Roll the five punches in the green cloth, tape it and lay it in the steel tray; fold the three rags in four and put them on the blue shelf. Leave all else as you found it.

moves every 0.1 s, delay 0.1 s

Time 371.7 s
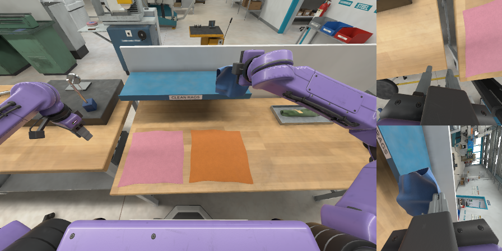C552 R547556373497538592499408538002e617559281 L389613323500600500594500467034e366570243 E500552

R507496544
R506498545503500500500
R505499544503500500500
R505500544
R505500544503500501500e484504516
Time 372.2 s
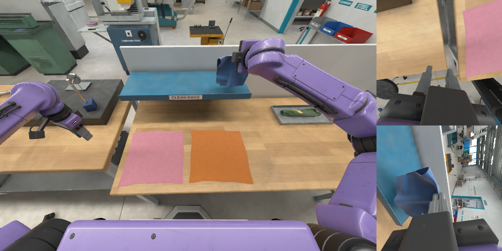C552 R549555390497535594499406535002e612560287 L389613323500600500594500467034e366570243 E500552

R505500544e482504517
R505500544503500500500e481505517
R505501544503500500500e479504518
R505502544
R504503544502500500500
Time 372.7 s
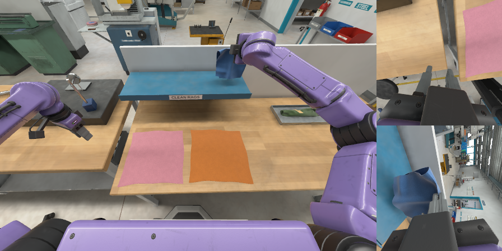C552 R551555406497533594499406533002e604561294 L389613323500600500594500467034e366570243 E500552

R504506543502500500500
R502510542
R501513540
R500514534e473506515
R500512526
